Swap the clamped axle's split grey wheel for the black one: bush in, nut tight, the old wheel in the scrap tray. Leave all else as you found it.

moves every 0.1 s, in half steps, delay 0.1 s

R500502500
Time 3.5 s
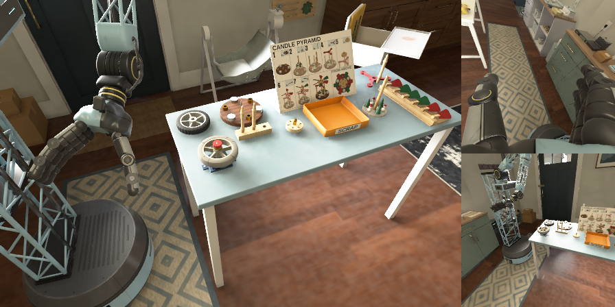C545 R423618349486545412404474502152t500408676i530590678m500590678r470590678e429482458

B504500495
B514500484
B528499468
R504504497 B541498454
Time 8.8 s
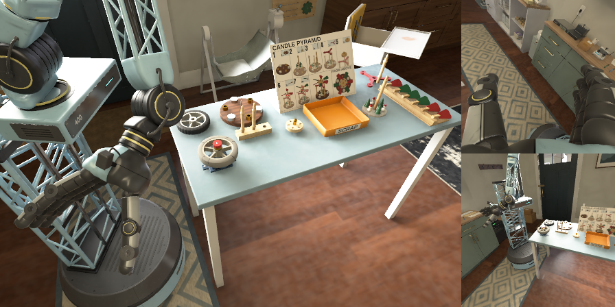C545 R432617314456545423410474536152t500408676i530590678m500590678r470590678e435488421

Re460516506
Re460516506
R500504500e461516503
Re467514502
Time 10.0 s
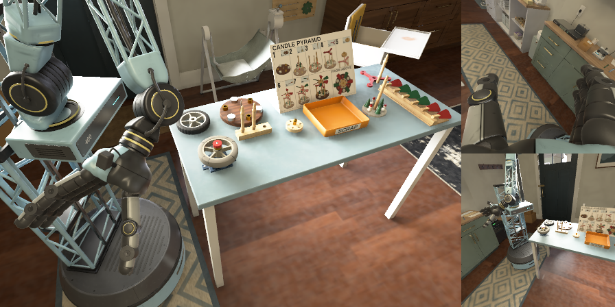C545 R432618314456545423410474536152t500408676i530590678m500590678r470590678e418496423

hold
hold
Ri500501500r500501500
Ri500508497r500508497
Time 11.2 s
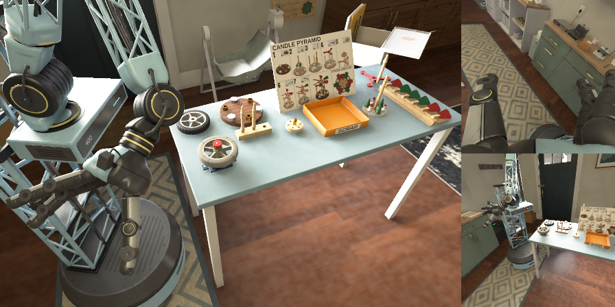C545 R432618314456545423410474536152t500407676i530624657m500590678r470624657e417496423

R515500535488522461500t500506500m500494500
R522498556481532444500t500509500m500491500
R527500565478540435500t500510500m500490500
R528502571478546427500t500510499m500490499
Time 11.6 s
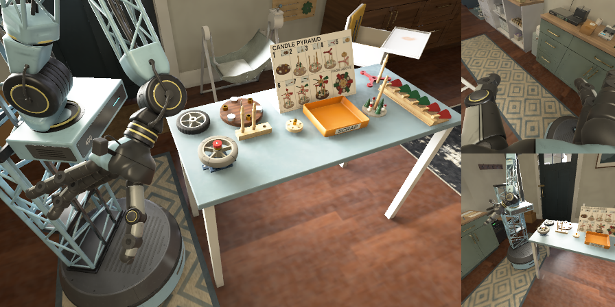C545 R435617321457550425413500549147t500413676i530625657m500584679r470625657e413494425

R528506571478550427500t500509499m500490499
R530510570479552429500t500507500m500490500
R531512569480554431500t500506500m500490500
R530512570481556433500t500506500m500489500
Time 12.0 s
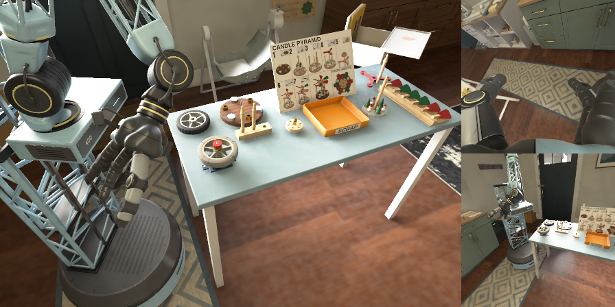C545 R441618336461560430449549571123t500424676i530625657m500571678r470625657e406491429

R528514571482556434500t500507500m500488500
R529516569484558438500t500508500m500488500
R528518567485560440500t500508499m500489500
R527518565486560441500t500509500m500489500
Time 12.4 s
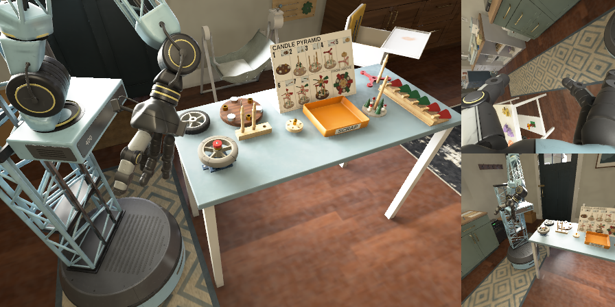C545 R448621352464569437510570570103t500431676i530625657m500557678r470625657e402490433

R528518567487560443500t500509500m500489500
R527518565488562445500t500509500m500488500e493500520
R527520565489564447500t500509500m500488500
R527522565490566448500t500509500m500488500
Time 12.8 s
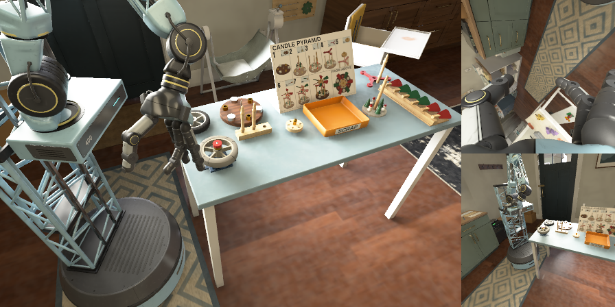C545 R454624366468577444566560545080t500441676i530625657m500544678r470625657e400490436

R526522563490568448500t500509500m500495500
R529522564491570450500t500510500m500495500
R528524567492572452500t500511500m500498500
R528526567495574453500t500512500
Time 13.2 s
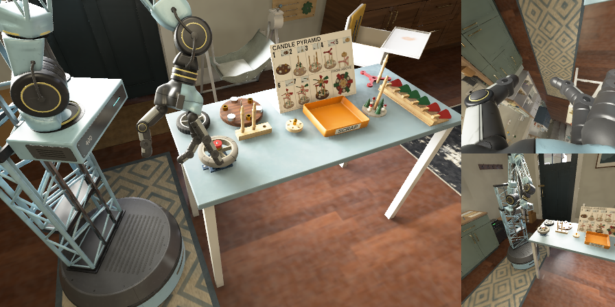C545 R460629380473583452595530498060t500451676i530625657m500535678r470625657e400490440

R528526567495576453500t500507500
R527526565495578455500t500507499i500498501m500487497r500498501
R525528566496580459500t500502500i500500499m500499500r500500499
R528528567499580462500t500504500i500501499r500501499
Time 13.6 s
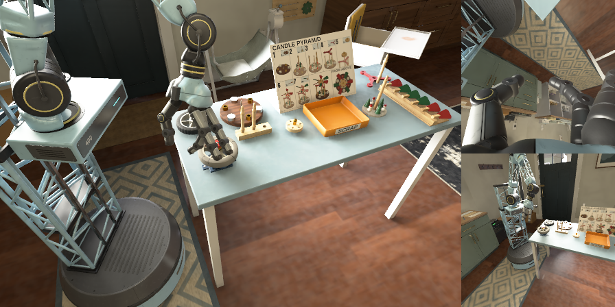C545 R466634395478590461583496444046t500461676i530624658m500531678r470624658e402491445

R528530567499580462500t500503500m500506501e508508535
R527530565499582464500
R527532565501582468500
R528532562503584469500
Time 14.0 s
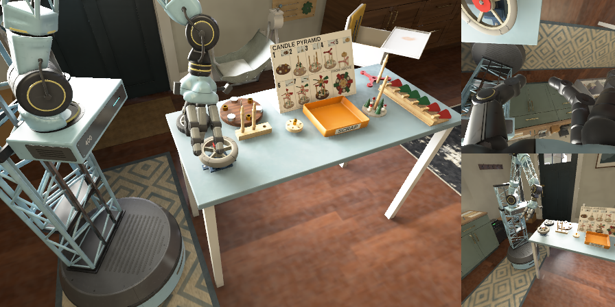C545 R471640410483594471532477408044t500464676i530625656m500532678r470625656e405494453

R525534562504584470500
R523534563503584473500
R525536562504586475500
R521534555508586477500
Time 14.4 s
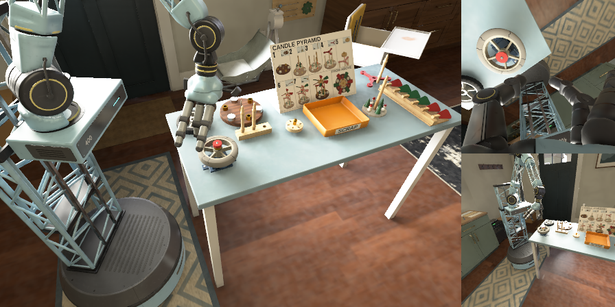C545 R477647424489598481467479408044t500465676i530625656m500532678r470625656e408497462

R518530545509586479500
R517528539511586483500
R516530537512586484500
R512532530509576488500
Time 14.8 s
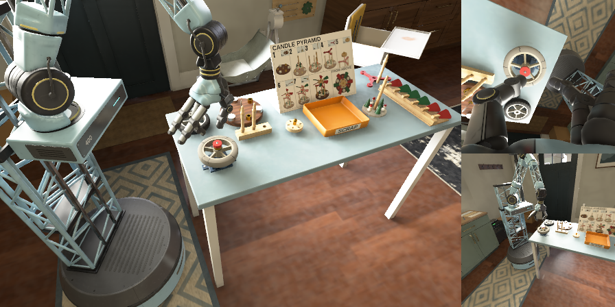C545 R482653435495600492416492447044t500465676i530625656m500532678r470625656e411501470

R508532523510560492500
R506532515507538496500
R502530504
R500522500502502499500
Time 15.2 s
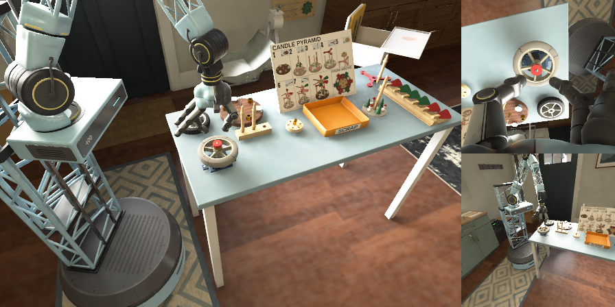C545 R484660440499600499400499490044t500465676i530625656m500532678r470625656e416505475

R498510501
hold
R499502498
hold
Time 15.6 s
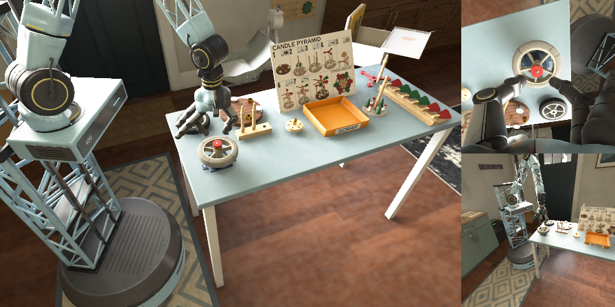C545 R484662440500600500400500491044t500465676i530625656m500532678r470625656e418506475

hold
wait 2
R502504499
hold
hold
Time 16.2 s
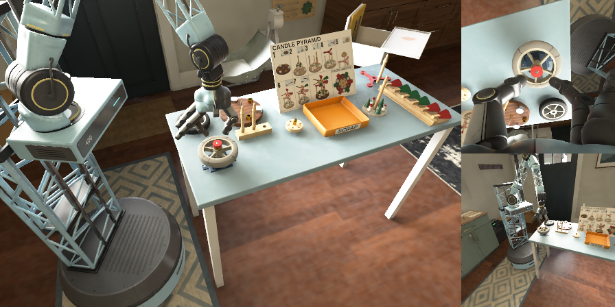C545 R484663440500600500400500491044t500465676i530625656m500532678r470625656e418506475

hold
R501522502500482500500
R502544504500466500500
R504558503502464499500
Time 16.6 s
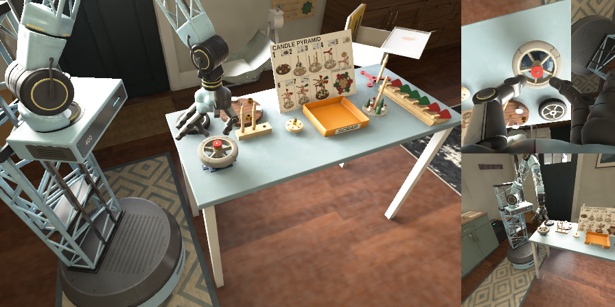C545 R484664440500600500401500486044t500465676i530625656m500532678r470625656e419507474

R502556504502472499500
R501544502502484499500
R501532502t500502500m500499500
R498516501t500505500m500495500
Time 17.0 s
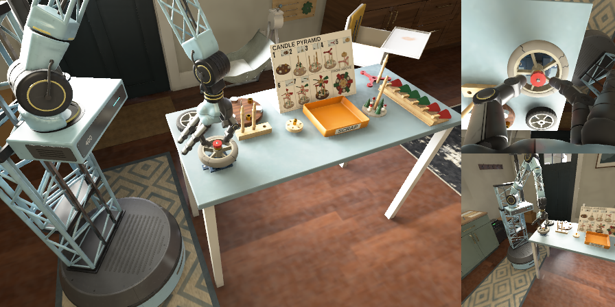C545 R485675441500600500406500466044t500465676i530625656m500532678r470625656e428511471

R499506498499500498500t500508500m500492500
Rm500494500
R500502500500502500500t500508498i500497503m500490497r500497503
Rt500516494i500493506m500475490r500493506
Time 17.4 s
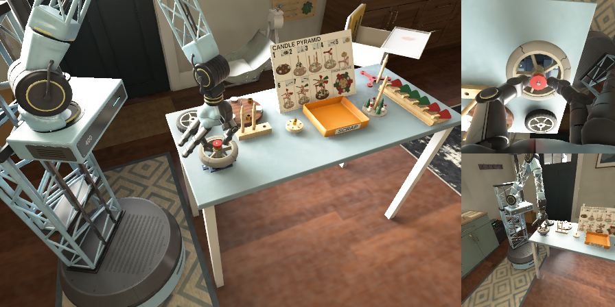C545 R485677441500600500406500465033t500471676i530625656m500527678r470625656e430512471

R500502500500492500500t500525489i500493506m500461481r500493506
R500502500500456500500t500527488i500492506m500459479r500492506
R500500500500418500500t500528488i500492506m500458479r500492506
R500500500500396500500i500492506r500492506
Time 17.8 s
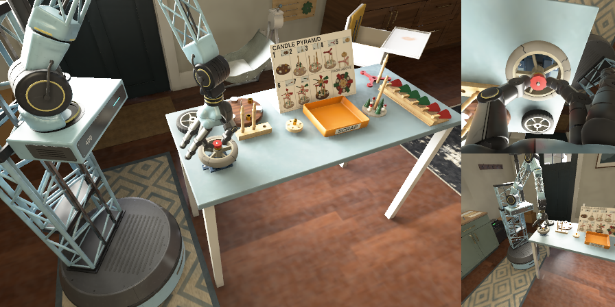C545 R485678441500600500411500454027t500474674i530618663m500524677r470618663e430511469

R498500501500390500500i500492505r500492505
R498500501501390502500i500492505r500492505
R498500501503390501500i500492505r500492505
R499500498503390501500i500492505r500492505
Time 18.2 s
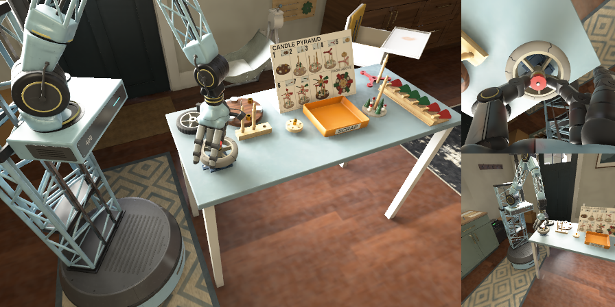C545 R485677441500600499471499404027t500474675i530608670m500524677r470608670e431508459

R499500498502388499500i500492504r500492504
R499500498500386500500
R499500498500386500500
R499500498501386502500i500496502r500496502
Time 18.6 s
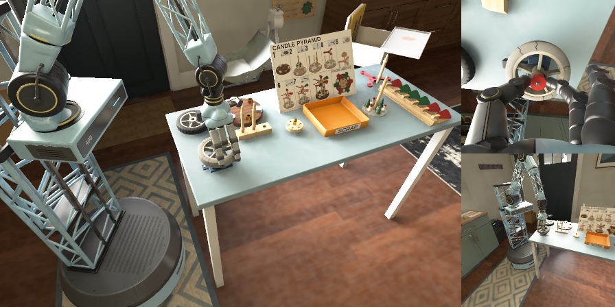C545 R485677441500600500552500415026t500474675i530598675m500524677r470598675e432506448

R499500498503386501500
R501500497503384501500
R501500497500384500500
R501500497500386500500
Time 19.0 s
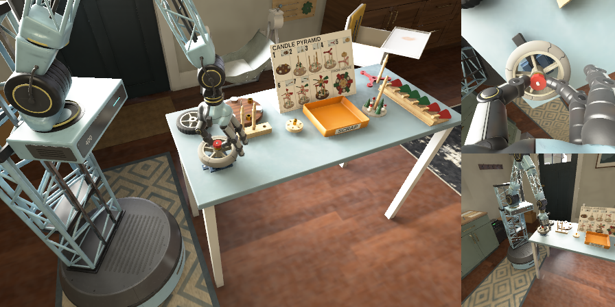C545 R485677441500600500599500484026t500474675i530595676m500524677r470595676e433505437

R501500497501386502500
R503500496501386502500
R504500498500386500500
R504500498500388500500
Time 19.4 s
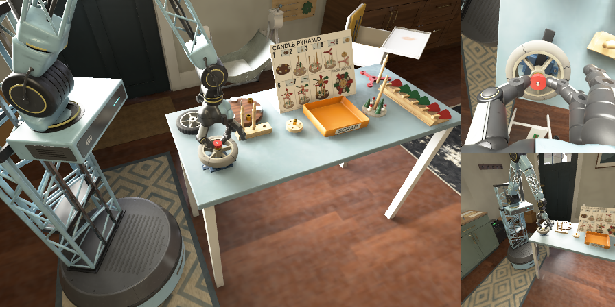C545 R485677441500600500577500564027t500474675i530595677m500524677r470595677e434506426

R504500498500388500500
R504500498500390500500
R504500500500392500500
R504500500501392502500
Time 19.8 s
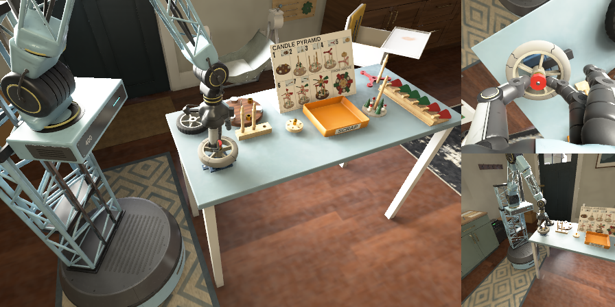C545 R484677441500600500503500600027t500474675i530595677m500524677r470595677e435507416

R504500500500394500500
R503500501500396500500
R503500501500396500500
R504500503500396500500
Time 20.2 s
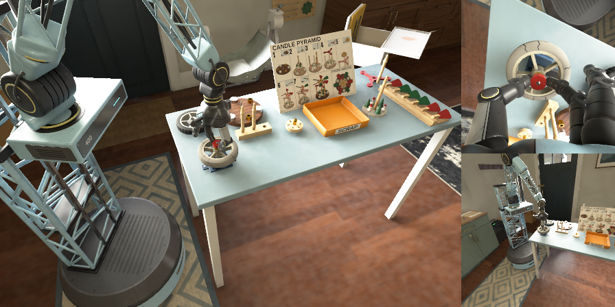C545 R485677441500600500431500572027t500474675i530595677m500524677r470595677e436510404

R504500503502398499500
R502500504502400499500
R501500502500400500500
R502500504500402500500
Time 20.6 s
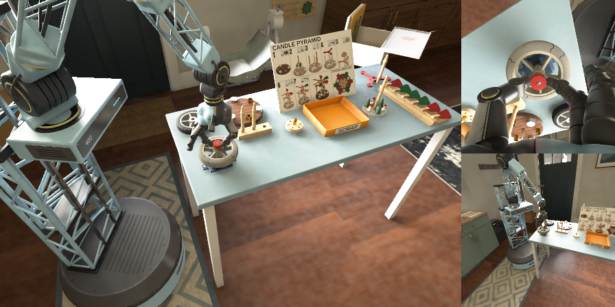C545 R485677441500600500400500504027t500474675i530595677m500524677r470595677e437515392

R502500504500420500500
R501500502502456499500
hold
hold
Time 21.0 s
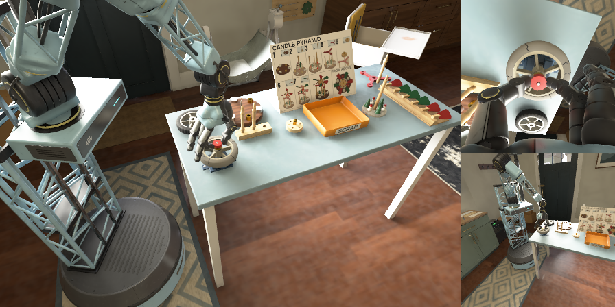C545 R485677441500600500414500450026t500475675i530595677m500524677r470595677e438520383

R499502503500500500500t500523491m500463483
R498502501t500510497m500484495
R498502501500506500500t500499500m500500501
R498502501500520500500m500501500
